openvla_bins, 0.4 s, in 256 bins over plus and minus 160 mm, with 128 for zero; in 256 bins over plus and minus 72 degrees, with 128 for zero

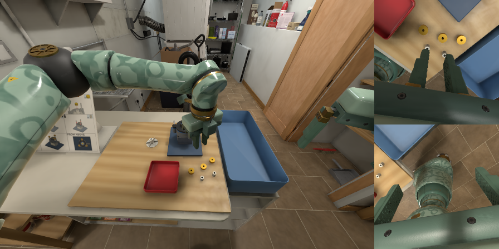R 310 57 254, 0 76 65, 88 31 -36, 110. L 44 62 420, 1 76 66, 86 -33 38, 23. Camera 493, 0 -76 -65

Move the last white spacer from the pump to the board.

128 128 128 128 128 128 255 111 85 172 129 128 128 54
